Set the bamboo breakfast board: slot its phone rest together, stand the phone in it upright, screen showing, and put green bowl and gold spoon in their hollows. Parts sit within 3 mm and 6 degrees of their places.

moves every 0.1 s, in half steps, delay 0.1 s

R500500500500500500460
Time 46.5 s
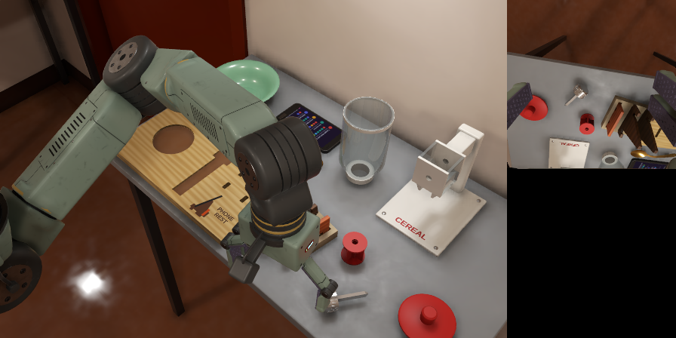C548 R508658344500600500419500558120e458624414

R501502506500492500460
R500502516500482500460
R500504531500462500460
R499508548500440500460
R499510561500422500460
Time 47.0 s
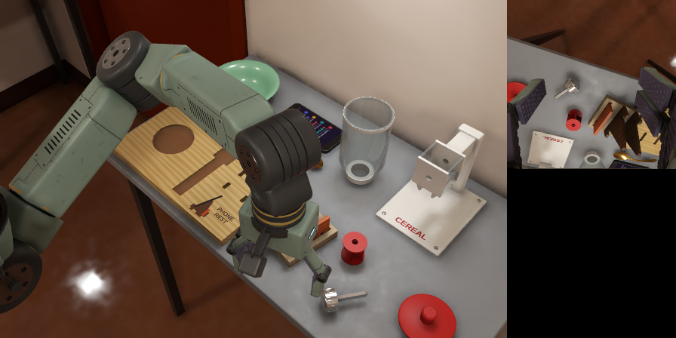C548 R508659351500600500406500533088e453622418

R500510567500416500460
R500510570500414500460e458502530
R500510570500412500460e463510530
R500510570500410500461e457498524
R500510570500412500500e461504525
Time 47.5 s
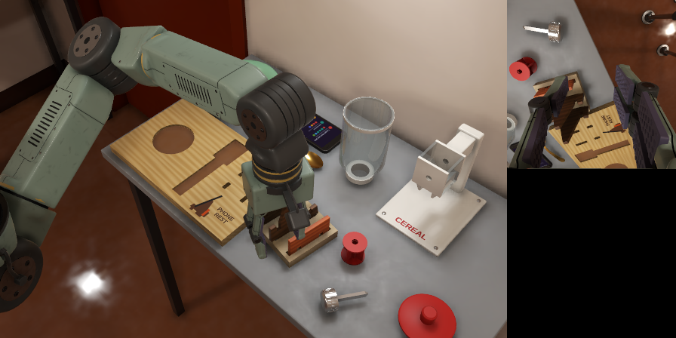C548 R508662369500600500412500453042e440621426

R500510570500412500500e467512525
R501512572500410500500e462500518
R499510571502412501500e462498515
R499508568502412501500e472512519
R502512568500412500500e472508516
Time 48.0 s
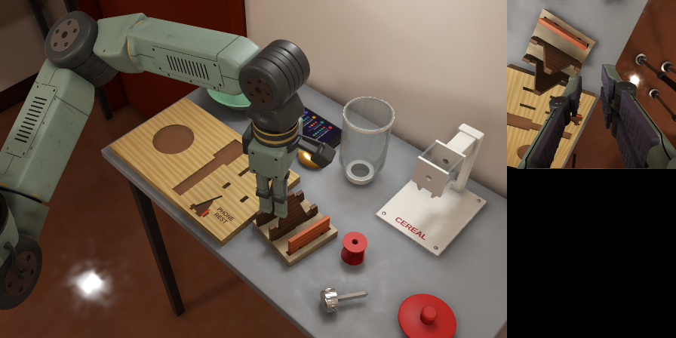C548 R508664388500600500476500403022e431623432

R500512570500412500500e465492508
R499510568501412498500e473504511
R500508564503418500500e482514513
R501508550500438500500
R500506531500460500500
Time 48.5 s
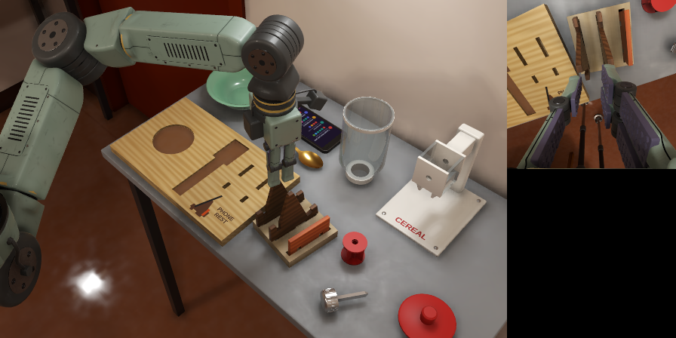C548 R508667406500600500549500413022e424625435

R500502516500478500500
R499500507502490501500
hold
R500500500
hold
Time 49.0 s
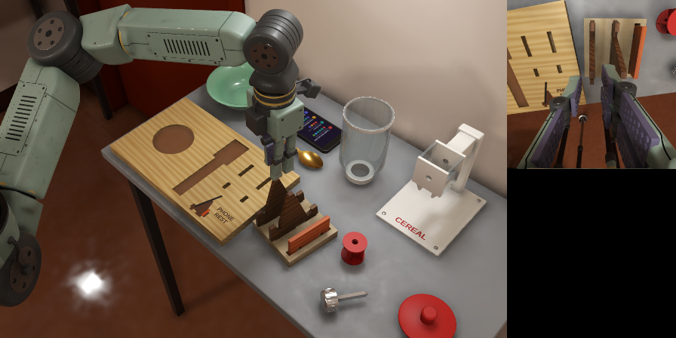C548 R508668408500600500558500418022e423624435

hold
R501510498
R501524498
R500546500
R500564500
R500576500
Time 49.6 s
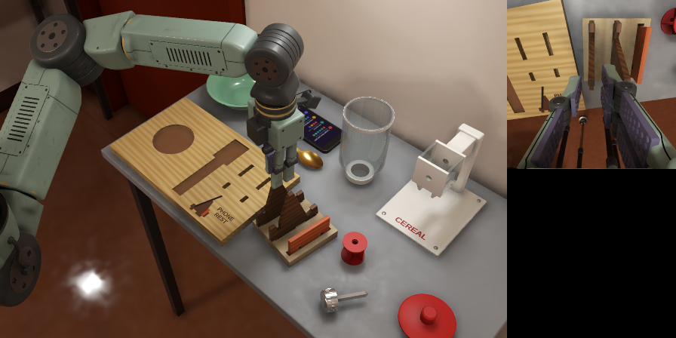C548 R508675408500600500557501418022e423626436

R500578500500500497500
R500568500
R500552500
R500536500
R500524497
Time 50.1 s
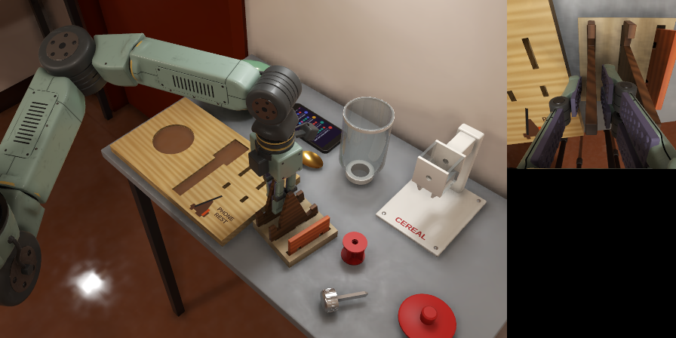C548 R508693408501600500557500418022e423635439

R500512500
hold
hold
R500500500500500500478
hold
hold
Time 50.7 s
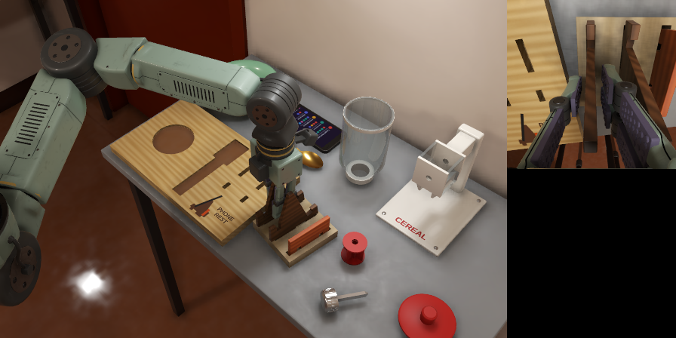C548 R508695408501600500557500418019e423635439

hold
hold
hold
hold
hold
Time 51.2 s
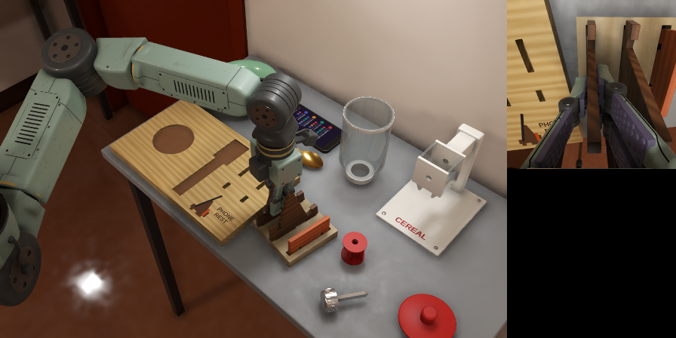C548 R508695408501600500557500418007e423635439

R500498500
R500486500
R500472500
R500450500
R500438500
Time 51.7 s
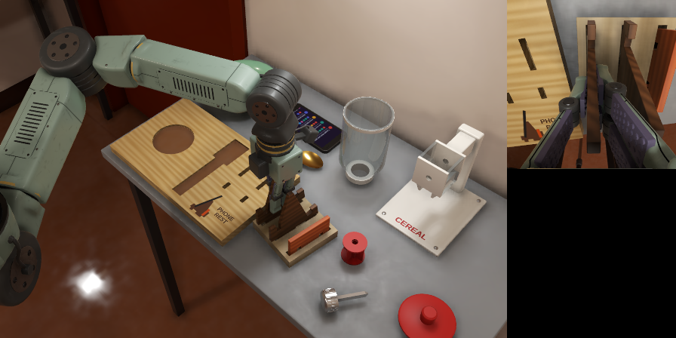C548 R508691408501600500557500418007e423632439

R500446500
R500464500
R500482500
R500492500
R500498500
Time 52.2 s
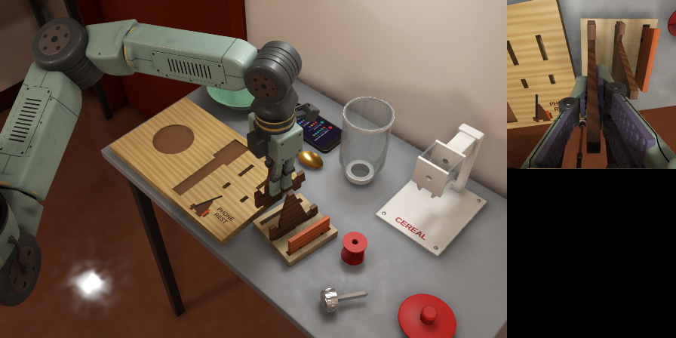C548 R508680408501600500557500418007e423628437

hold
hold
R497500503500512500500
R494498508500528500500
R488496518500548500500
R482496529500564500500
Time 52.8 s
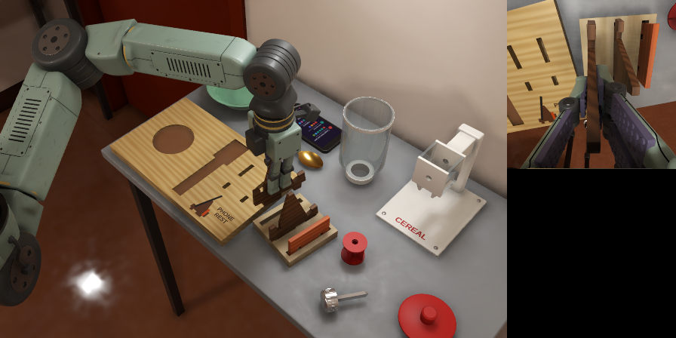C548 R507679409501600500545500411007e421630438

R478498534500572500500
R477498535500574500500
R478496534500574500500e482532513
R479498532500574500500e484524510
R481500531499574502500e476498504
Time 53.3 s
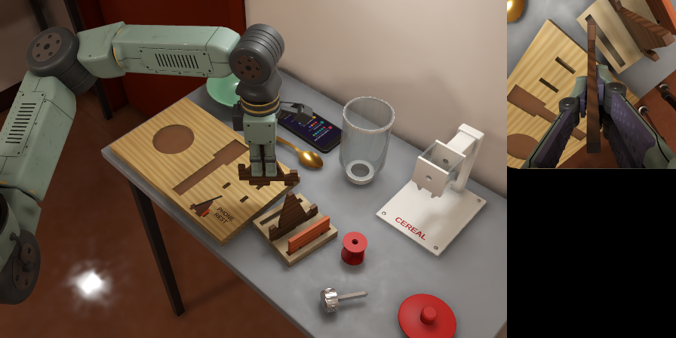C548 R501679418501600499480499402007e415638442

R481500531502576501500e478496502
R480500528500574500500e479506504
R483500525500572500500e477492500
R484500526500574500500e479494501
R485500521500576500500e486510504
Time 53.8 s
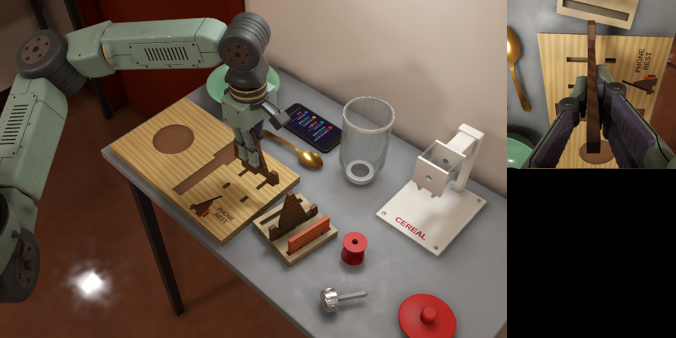C548 R496679426500600499421499438007e409637442

R486504520500574500500e485506503
R489504520502574501500e486490499
R489504517502574501500e489500501
R490506515500572500500e492510504
R490506515500574500500e488494498
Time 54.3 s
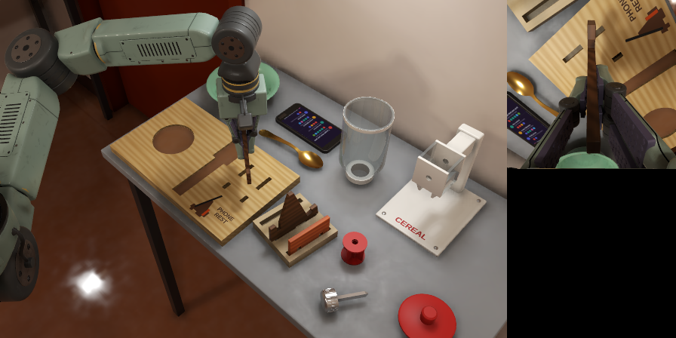C548 R493680431499600500400499504007e406638443

R492506514500574500500e488494498
R491508511500574500500
R493514512502570501500
R495524509502548501500e493506502
R497530503500528500500e491492498
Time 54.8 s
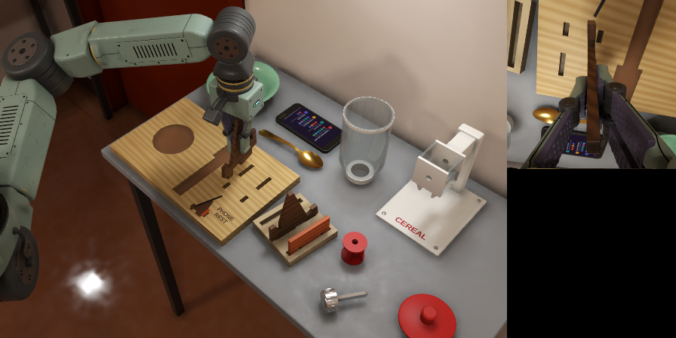C548 R491683434499600501423498564007e403640444

R497530500500512500500e491494498
R500528500500504500500e494502501
R502518501e499506502
R500508500
hold
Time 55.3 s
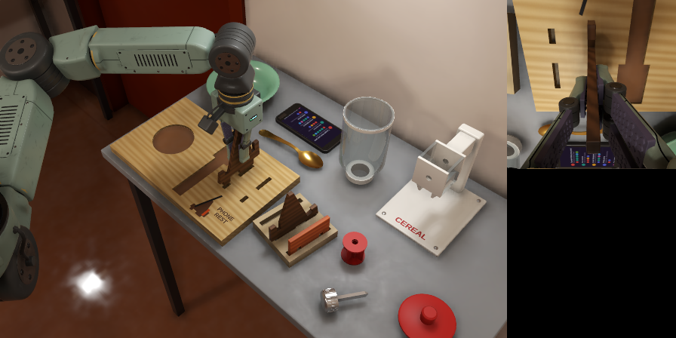C548 R490689435499600501429498570007e402640444

hold
R500502503
R500506503
R500512503
R500514500
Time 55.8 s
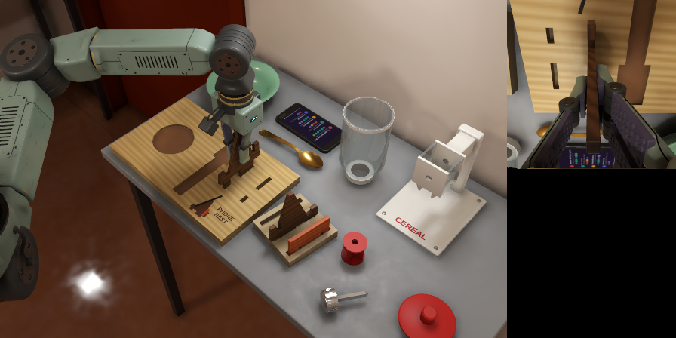C548 R490691435498600501429498570007e402640444

R500514500
R500514500
R500516500
R500512500
R500508500
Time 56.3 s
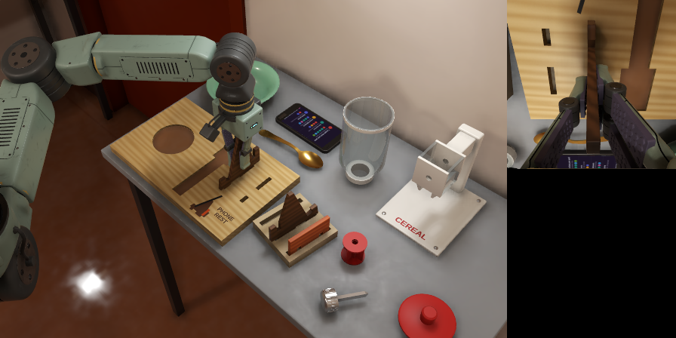C548 R490695435499600501429498570007e402642444

R500504500
hold
hold
R500504500500500500517
hold
hold
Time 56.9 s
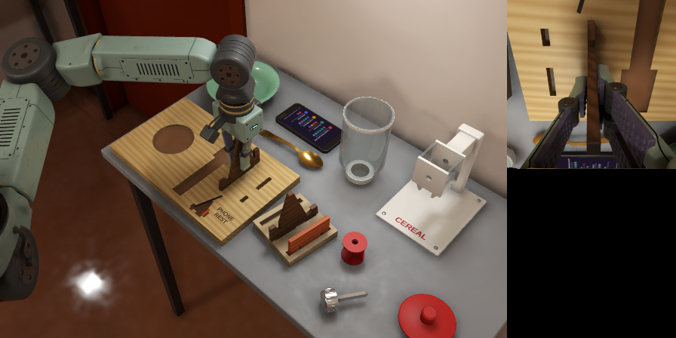C548 R490696435499600501429498570013e402643444

hold
hold
hold
R500492500
R500480500
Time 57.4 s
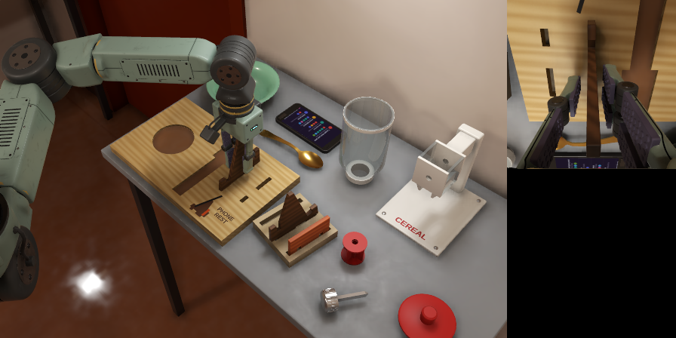C548 R490695435499600501429498570024e402642444

R500458500
R500432500
R501416498
R501416498
R511426486500504500497
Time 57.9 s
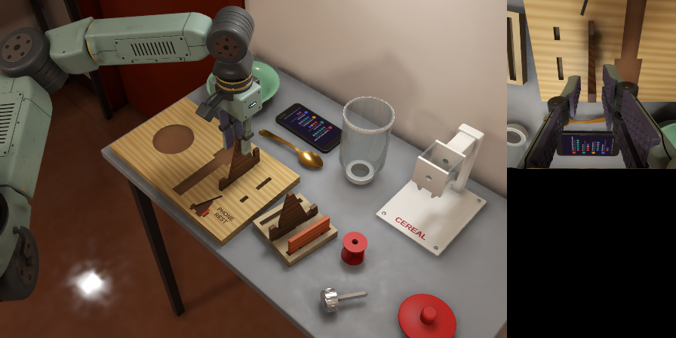C548 R490679435499600501429498570024e402636443

R525446463500508500500
R541468440500510500500
R549484426500510500500
R554494417500510500500
R555500416500510500500
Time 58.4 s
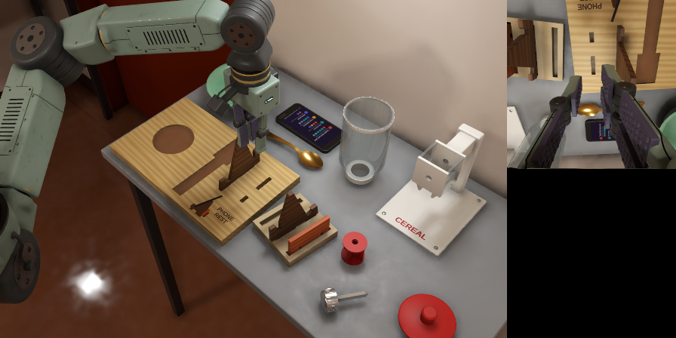C548 R500669421499600501435499576021e413629439

R554504417500512500500
R551506421501512498500
R540506437501510498500
R525504459498510499500
R514502480498508499500
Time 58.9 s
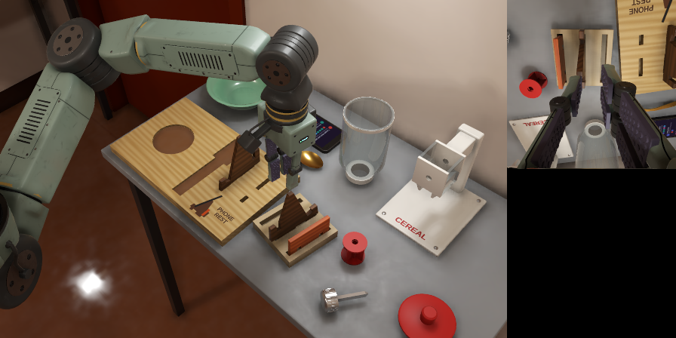C548 R513670400499600502444498583021e432627433

R506502492
hold
hold
R500500500
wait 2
R500514500
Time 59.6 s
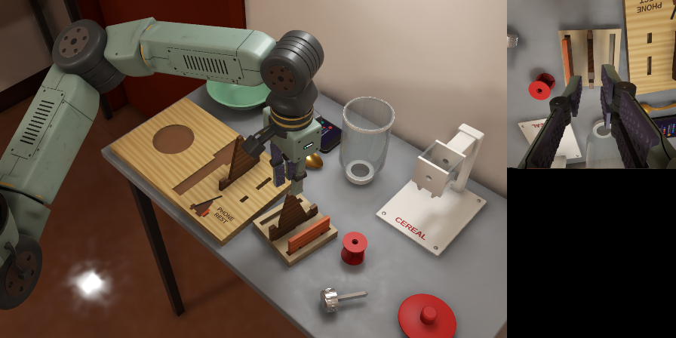C548 R514670399500600502445499583021e433628433

R500534500
R500562500500498500500e496522512
R500582500498496499500e493530515
R499584502498496499500
R500572503498496499500
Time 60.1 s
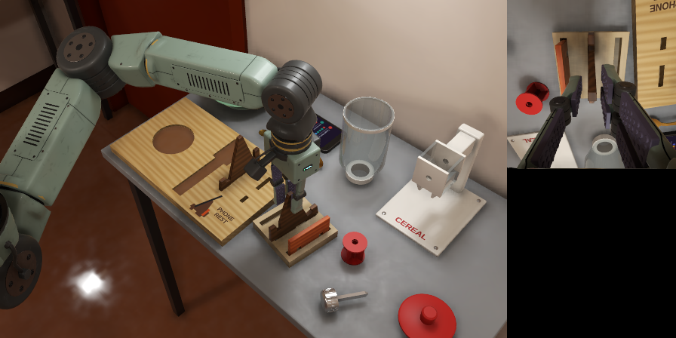C548 R514687399500600501443499582021e432634436

R500552500
R500532500
R500516500
hold
R500500500
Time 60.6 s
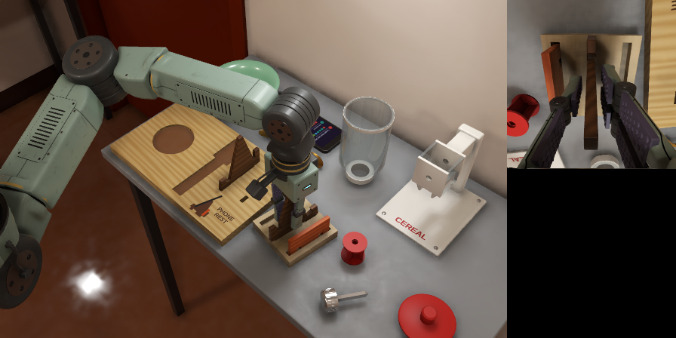C548 R514695399500600500442500582021e432638437

R500500500500500500479
hold
hold
hold
hold
hold
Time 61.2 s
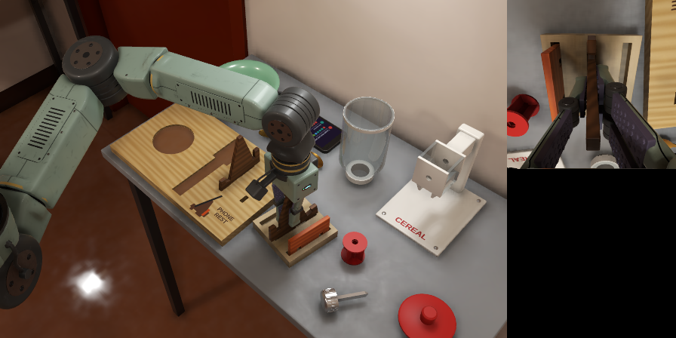C548 R514695399500600500442500582007e432638437

hold
hold
R500498500
R500486500
R500470500
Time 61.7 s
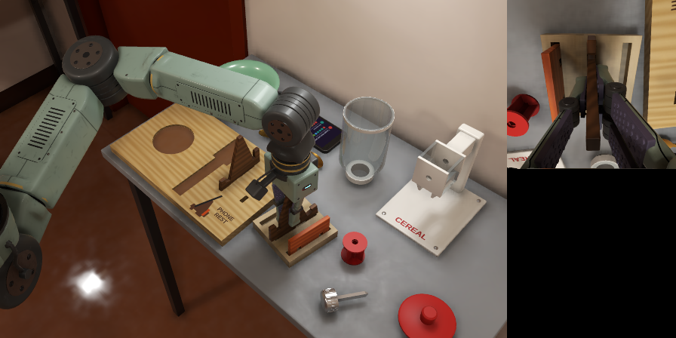C548 R514694399500600500442500582007e432638437

R500452500
R500440500
R500446500
R501464498
R500480500
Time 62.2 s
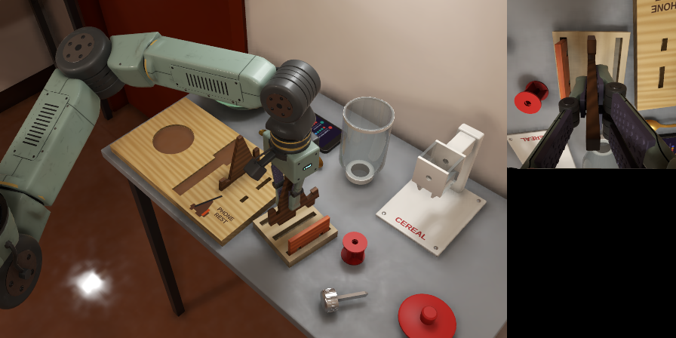C548 R514681399500600500442500582007e432632435

R500492500
hold
hold
R500500500500486500500
R499500502500470500500
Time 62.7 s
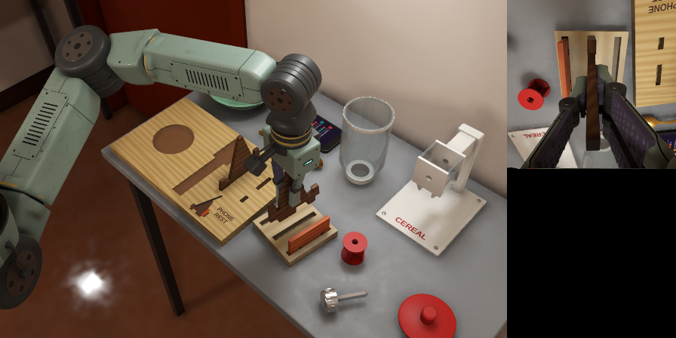C548 R514680399500600500441500581007e432632435

R497498503500450500500
R497498507500434500500
R494498511500428500500e491486498
R492498514500426500500e491504505
R492498517500426500500e488502506
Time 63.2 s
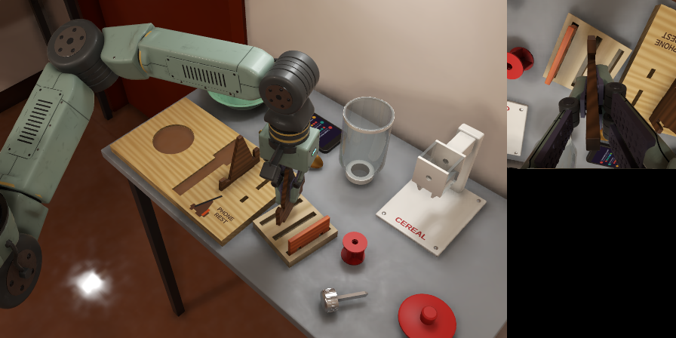C548 R513679402500600501405500532007e429629435

R489498520500426500500
R488496521500424500500e485502506
R487498523500426500500e484512510
R487498526499426502500
R487496526500426500500
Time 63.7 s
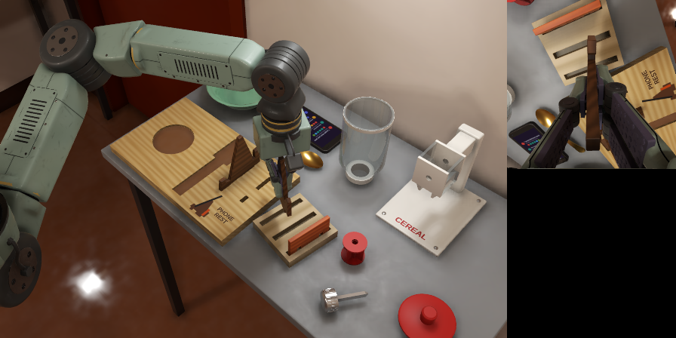C548 R509679408499600500407499463007e425628436

R486496527502426501500e479502506
R485500529500426500500e481512511
R485502529500426500500e478498505
R484500526500426500500
R484498526500426500500e481504505
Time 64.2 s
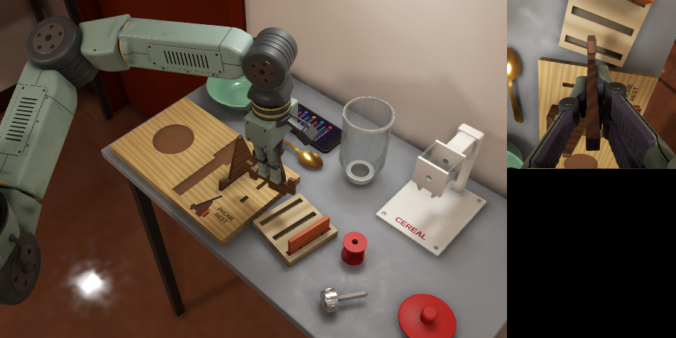C548 R506679414499600500447499415007e420628438

R486500527500426500500e482514509
R487504526500426500500
R487504526500424500500
R488504521500426500500e485510506
R488506521500426500500e488516508
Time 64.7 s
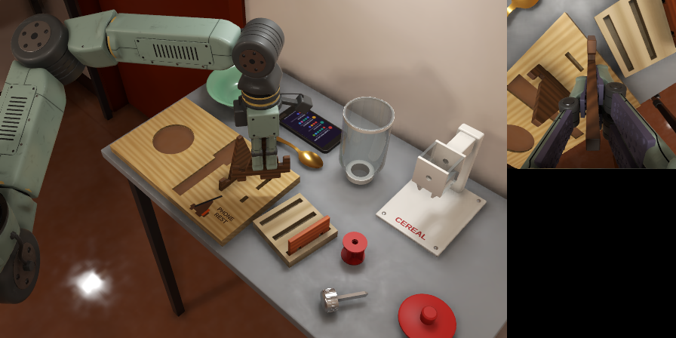C548 R502679421500600499515499401007e414627438

R489512520500426500500
R492514517500430500500
R493524512500446500500e491510505
R497532507500468500500e497534513
R497534503500486500500e500534513
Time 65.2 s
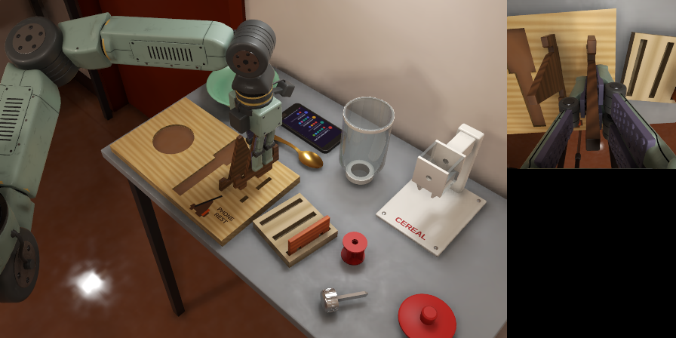C548 R500685426501600499569499428007e410632441

R499528502500496500500
R500518500
R500508500
R500502500
hold
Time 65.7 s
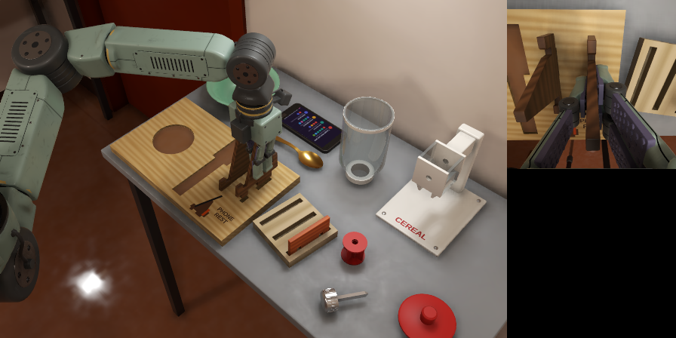C548 R499689426501600499570499429007e410635442

hold
R501506498
R500510497
R500512497
R500514500
R500516500
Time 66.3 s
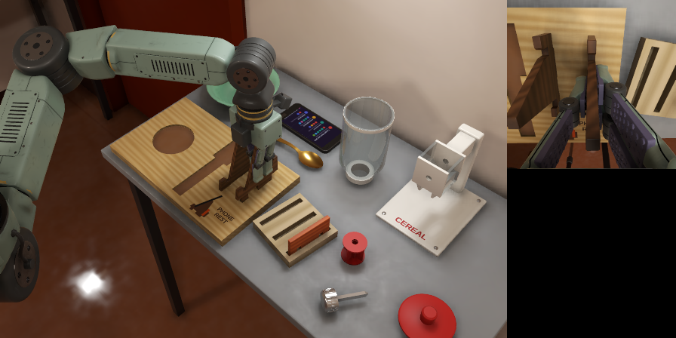C548 R499692426501600499570499429007e410635442

R500516500
R500514500
R500510500
R500508500
hold
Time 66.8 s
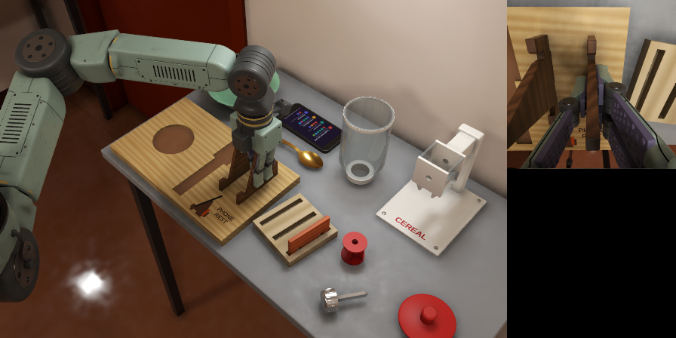C548 R500695426501600499570499429007e410637442

R500504500
hold
hold
R500504500500500500517
hold
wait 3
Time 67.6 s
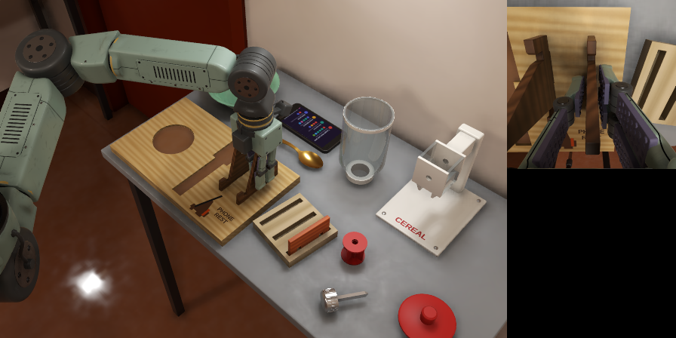C548 R500696426501600499570499429020e410637443

hold
R500494500
R500480500
R500458500
R500432500
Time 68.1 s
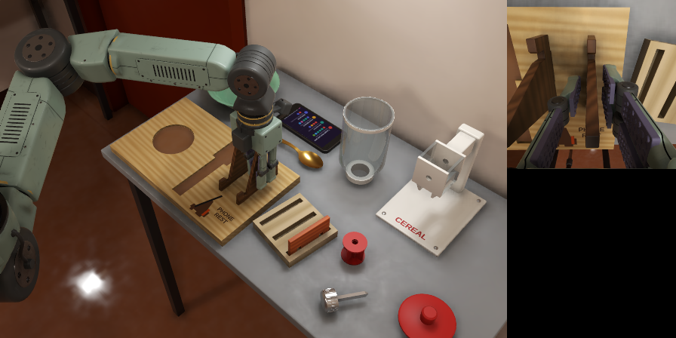C548 R499693426500600499570499429024e410635442

R499416502
R500414500
R510432488499502502500
R526464465499506502500
R539492442502508501512
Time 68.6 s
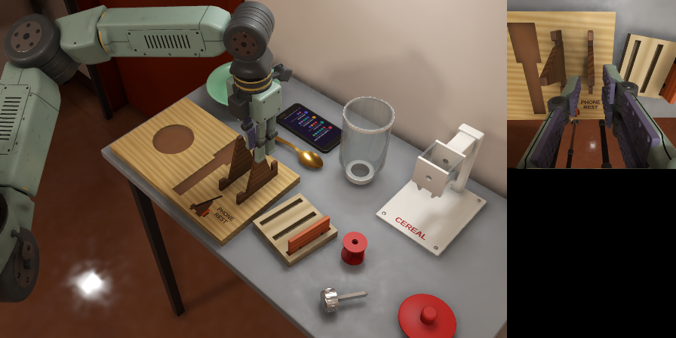C548 R501673424500600499569499428024e414626438

R549512426502510501500
R553526422500510500500
R553532422500508500500
R553534422500508500500
R549534426500508500500
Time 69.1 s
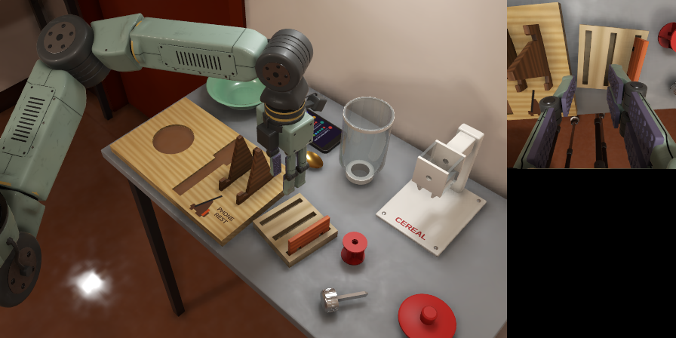C548 R514678404499600500563500422036e432627433

R539528442501508498500
R523518465501508498500
R512510482498506499500
R506506492
hold
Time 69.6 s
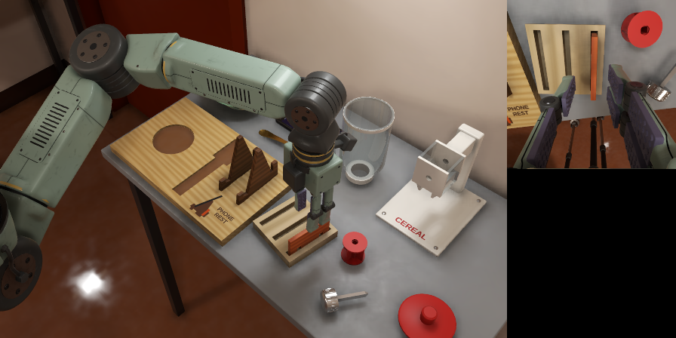C548 R522683392499600500558500418036e440629430

R501500498
hold
hold
hold
R500512500
R497526500e502520507
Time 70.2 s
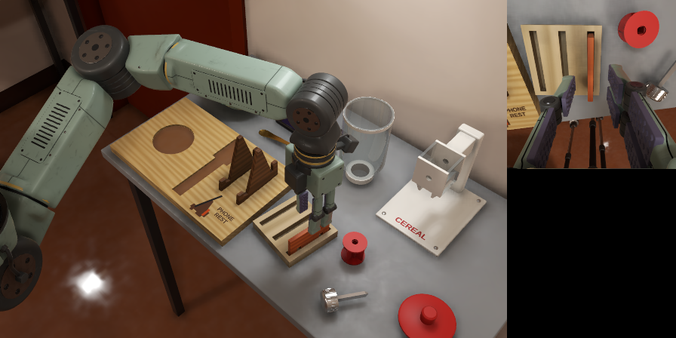C548 R522684392500600500558500418036e441629430

R497538500e501524508
R499542502
R500538500
R500528500
R500514500
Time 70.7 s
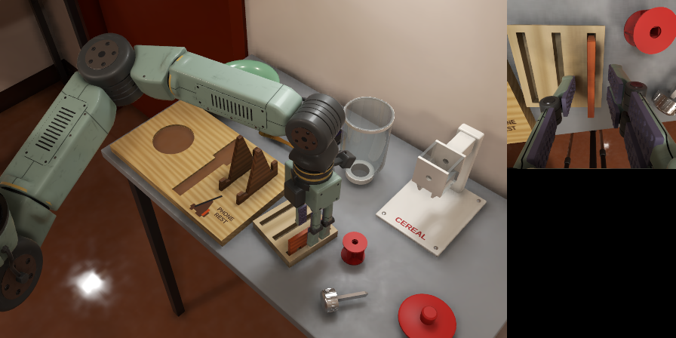C548 R522694392499600500558500418036e441634432

hold
hold
R500500500500502500464
hold
hold
hold
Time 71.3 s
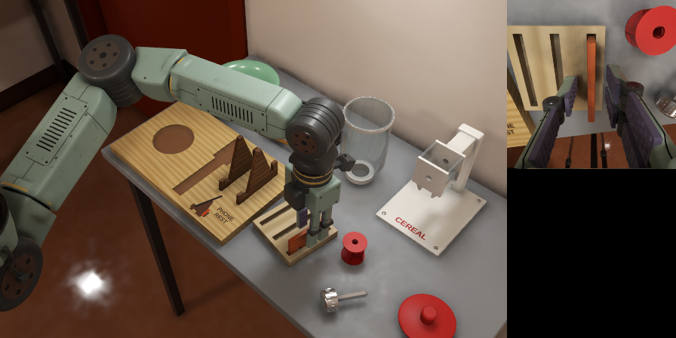C548 R522695392500600500557500418024e441635432

hold
hold
hold
hold
R500498500
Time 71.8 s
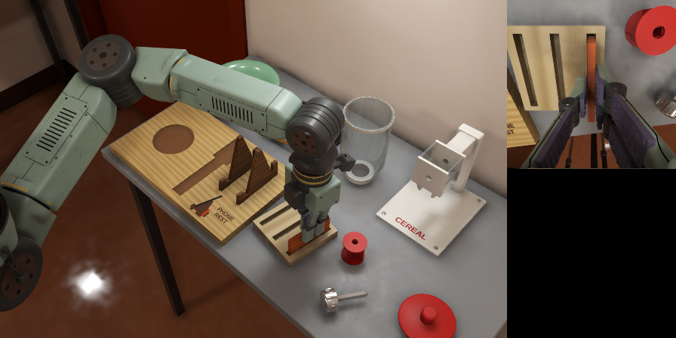C548 R522695392499600500557500418007e441635432

R500488500
R500476500
R500460500
R500448500
R500456500
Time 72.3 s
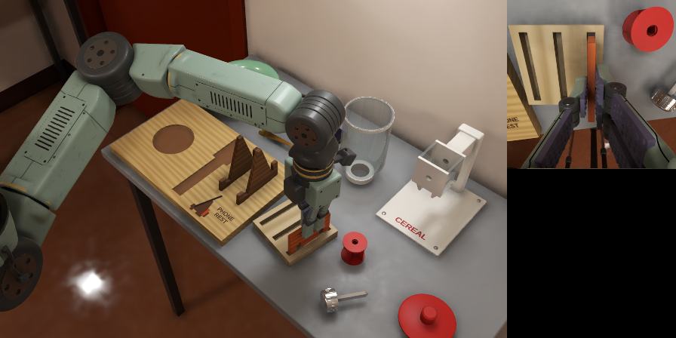C548 R522688392500600500557500418007e440631431

R498470499
R500484500
R500492500
hold
hold
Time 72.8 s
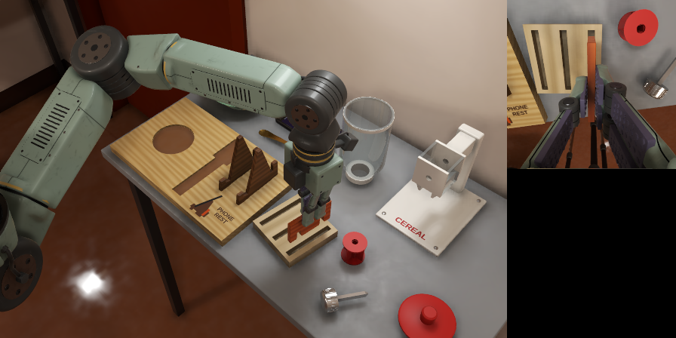C548 R522682392500600500557500418007e440629430

hold
R497494507500490500500
R491484518500478500500
R482470535500462500500e476496511
R476458552500446500500e468502518
R470450566500434500500e456488513
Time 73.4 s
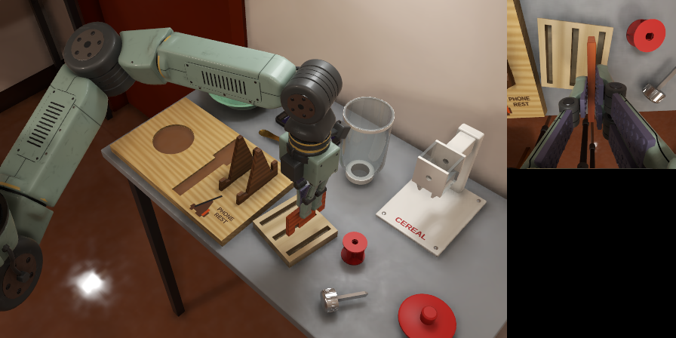C548 R519677397500600499573500432007e435628432

R464446574500428500500
R461444577500426500500
R461450577499426502500e456488510
R463460575499424502500e460498511
R464474574500424503500e459490506
